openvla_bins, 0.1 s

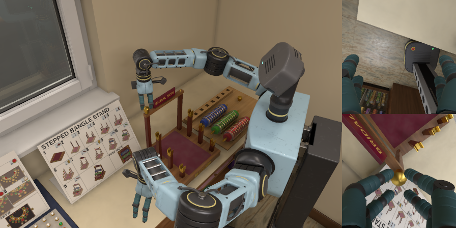R -108 -42 1299, 1 75 66, 18 65 -74, 14, tips 19 -15 131, 19 15 131, -19 15 131, -19 -15 131. L -75 301 1043, 0 75 67, 43 -60 67, 112, tips 19 66 131, 19 -66 131, -19 -66 131, -19 66 131. Base. Camera 1174, 0 -75 -66

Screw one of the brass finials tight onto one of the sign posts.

128 128 128 129 99 101 33 128 128 128 128 128 128 128 128 128 128 128 128 128 128 128 128 128 128 255 128 128 128 128 128 128 128 128 128 128 128 128 128 128 128
